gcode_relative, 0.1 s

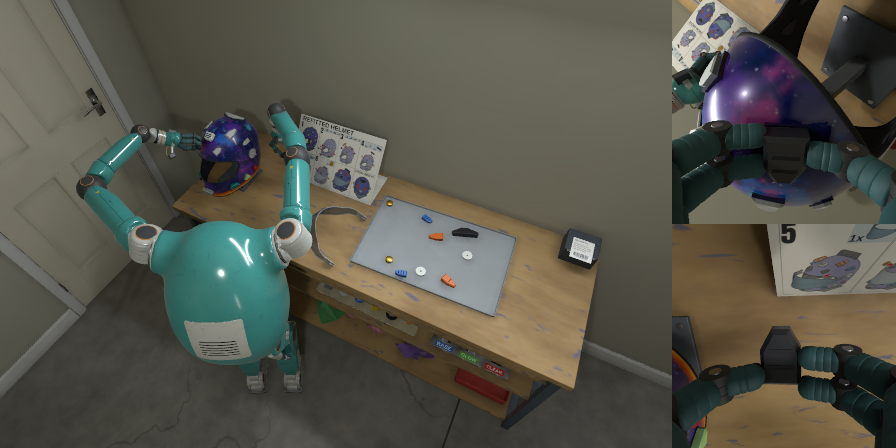R 659 -136 966, 0 1 -100, -47 -88 -1, 21, tips 0 -21 130, 12 17 131, -12 17 131. L 625 204 1072, 30 -77 -56, 33 63 -70, 22, tips 0 21 129, 12 -18 129, -12 -18 129. Base. Camera -714 -417 2211, 62 3 -79, -1 -100 -5

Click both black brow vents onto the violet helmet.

T1 G91 G1 X0.0 Y0.0 Z0.0 A0.0 B0.0 C0.0 S6.7
T2 G91 G1 X-0.9 Y1.8 Z1.1 A0.0 B0.0 C0.0 S7.2
